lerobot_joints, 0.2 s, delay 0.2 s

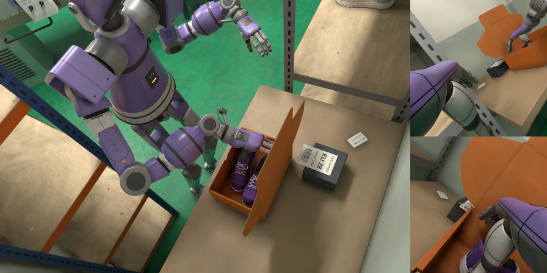R joints 45 32 -73 109 -15 -65 76, 471 -32 89, 42 6 -91, 90 13 42, 96, tips 13 -16 121, 21 106 124, 4 106 125, -12 107 122. L joints -13 9 52 119 87 -81 -64, 276 340 135, 45 -27 -85, -72 45 -53, 96, tips 15 12 123, 21 -106 124, 4 -106 125, -12 -107 122. Torso joints 536. Base. Camera 712 -428 1063, -41 32 -85, 85 48 -23
{"right_j1.pos": 44.6, "right_j2.pos": 32.2, "right_j3.pos": -72.6, "right_j4.pos": 109.0, "right_j5.pos": -14.6, "right_j6.pos": -65.1, "right_j7.pos": 75.6, "right_grip.pos": 100, "right_thumb_x.pos": 12.6, "right_thumb_y.pos": -15.5, "right_thumb_z.pos": 120.9, "right_index_x.pos": 21.1, "right_index_y.pos": 106.0, "right_index_z.pos": 124.1, "right_middle_x.pos": 3.7, "right_middle_y.pos": 106.2, "right_middle_z.pos": 125.2, "right_ring_x.pos": -12.5, "right_ring_y.pos": 106.7, "right_ring_z.pos": 121.5, "left_j1.pos": -12.9, "left_j2.pos": 9.3, "left_j3.pos": 51.5, "left_j4.pos": 119.0, "left_j5.pos": 86.9, "left_j6.pos": -81.3, "left_j7.pos": -63.8, "left_grip.pos": 100, "left_thumb_x.pos": 15.1, "left_thumb_y.pos": 12.2, "left_thumb_z.pos": 123.0, "left_index_x.pos": 21.1, "left_index_y.pos": -105.7, "left_index_z.pos": 124.2, "left_middle_x.pos": 4.0, "left_middle_y.pos": -106.2, "left_middle_z.pos": 125.3, "left_ring_x.pos": -12.5, "left_ring_y.pos": -106.9, "left_ring_z.pos": 121.6, "t1.pos": 536.3, "forward.pos": 0.0, "left.pos": 0.0, "turn_left.pos": 0.0}

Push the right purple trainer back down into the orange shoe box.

{"right_j1.pos": 43.4, "right_j2.pos": 32.0, "right_j3.pos": -72.8, "right_j4.pos": 107.4, "right_j5.pos": -18.6, "right_j6.pos": -63.4, "right_j7.pos": 77.5, "right_grip.pos": 100, "right_thumb_x.pos": 19.4, "right_thumb_y.pos": -12.5, "right_thumb_z.pos": 122.3, "right_index_x.pos": 21.0, "right_index_y.pos": 105.3, "right_index_z.pos": 124.3, "right_middle_x.pos": 3.8, "right_middle_y.pos": 106.5, "right_middle_z.pos": 125.8, "right_ring_x.pos": -12.4, "right_ring_y.pos": 106.2, "right_ring_z.pos": 121.6, "left_j1.pos": -12.7, "left_j2.pos": 9.4, "left_j3.pos": 51.5, "left_j4.pos": 119.1, "left_j5.pos": 86.9, "left_j6.pos": -81.2, "left_j7.pos": -63.5, "left_grip.pos": 100, "left_thumb_x.pos": 15.1, "left_thumb_y.pos": 12.0, "left_thumb_z.pos": 123.1, "left_index_x.pos": 21.1, "left_index_y.pos": -105.7, "left_index_z.pos": 124.2, "left_middle_x.pos": 4.0, "left_middle_y.pos": -106.2, "left_middle_z.pos": 125.3, "left_ring_x.pos": -12.5, "left_ring_y.pos": -106.9, "left_ring_z.pos": 121.5, "t1.pos": 535.4, "forward.pos": 0.0, "left.pos": 0.0, "turn_left.pos": 0.0}
